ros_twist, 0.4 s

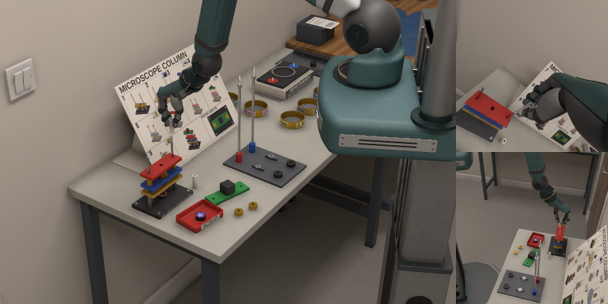R 537 -292 232, 2 -1 -100, 84 -54 2, 4, tips 15 34 124, 25 53 126, 6 53 125. Base. Camera 172 1423 1220, 10 -84 -53, -99 -12 0

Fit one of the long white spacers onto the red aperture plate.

twist: {linear: {x: 0.006, y: -0.004, z: -0.014}, angular: {x: 0.00, y: 0.00, z: 0.00}}
gripper: {position: 0.000}
thumb: {thumb_x: 0.000, thumb_y: 0.000, thumb_z: 0.000}
index: {index_x: 0.000, index_y: 0.000, index_z: 0.000}
middle: {middle_x: 0.000, middle_y: 0.000, middle_z: 0.000}
cmd_vel: {linear: {x: 0.000, y: 0.000}, angular: {z: 0.000}}
